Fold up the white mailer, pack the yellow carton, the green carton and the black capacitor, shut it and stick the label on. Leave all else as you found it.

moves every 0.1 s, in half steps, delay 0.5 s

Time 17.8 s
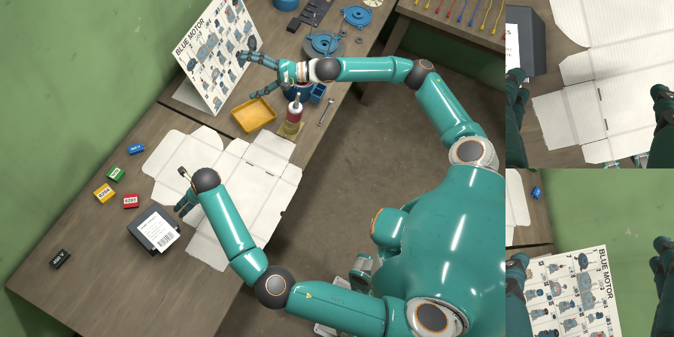C562 R510746457407535510470411536126t500425646i512574647m488574647e638737459 L474782373482595525569494573126t500575645i512426647m488426647e527729296

R476518474455534465500e423474467
R472510467467528470500e426470464
R474502466473526473500e432466463
R478494466478526475500e437464460
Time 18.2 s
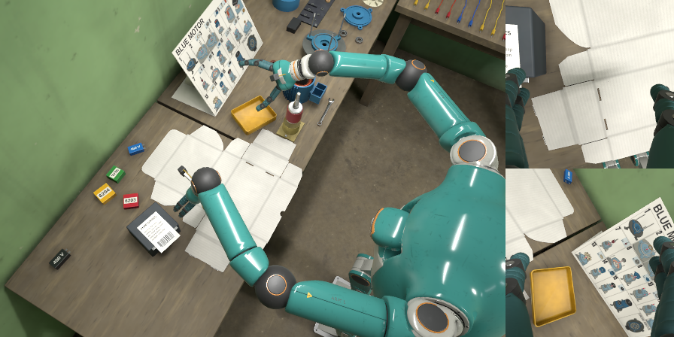C562 R514756458425566509468452582126t500425646i512574647m488574647e630737456 L474782373482595525569494572126t500575645i512426647m488426647e527730297

R484490463481524476500e443464459
R485484463485522479500e450462458
R491484464486520480500e456464457
R494480467488520481500e461466459
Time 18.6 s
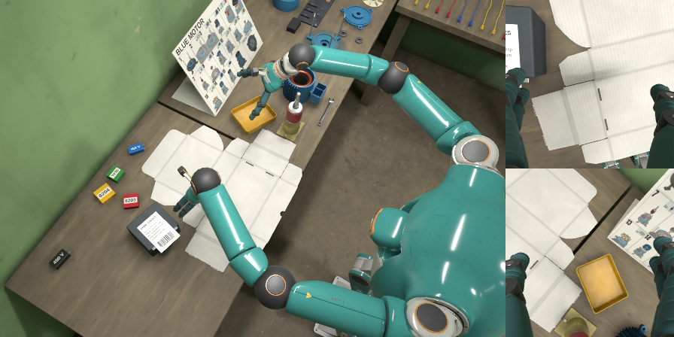C562 R509759451444583502482485597126t500425646i512574647m488574647e614730449 L474782373482595525569494572126t500575645i512426647m488426647e526730296

R496478471491518482500e465466462
R499482471492516484500e469472466
R500476473494516488500e477472469
R502476477495514491500e481474471
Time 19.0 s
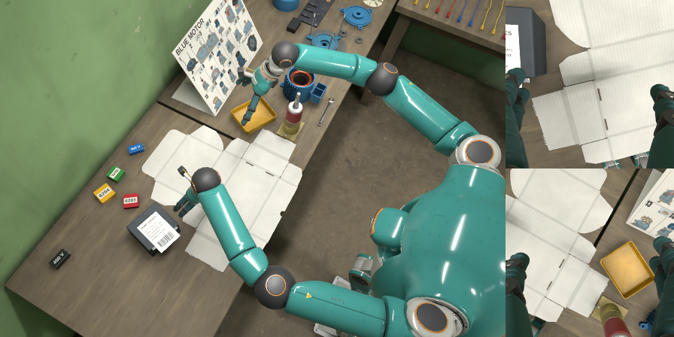C562 R506756443458591499497500600126t500425646i512574647m488574647e603723440 L474783373482595525569494573126t500575645i512426647m488426647e527730296

R501482479495510491500e484480472
R501486484496508493500e485484479
R500490487499508494500
R500488491500506496500
